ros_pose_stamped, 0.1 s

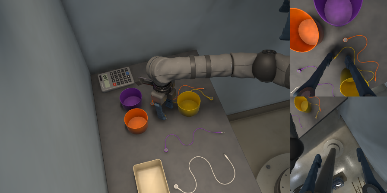R 416 0 296, 0 0 -100, 48 -88 0, 124. L 635 391 20, 0 0 -100, 18 -98 0, 45. Camera 183 856 1032, 45 -37 -81, -74 -66 -11
right_pose: {position: {x: 0.4159, y: -0.0003, z: 0.2959}, orientation: {x: -0.969, y: -0.246, z: 0.000, w: 0.000}}
right_gripper: {position: 0.1240}
left_pose: {position: {x: 0.6352, y: 0.3908, z: 0.0201}, orientation: {x: -0.996, y: -0.092, z: 0.002, w: 0.001}}
left_gripper: {position: 0.0451}

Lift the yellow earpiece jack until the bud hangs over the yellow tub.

left_pose: {position: {x: 0.6352, y: 0.3914, z: 0.0123}, orientation: {x: -0.996, y: -0.088, z: -0.001, w: -0.001}}
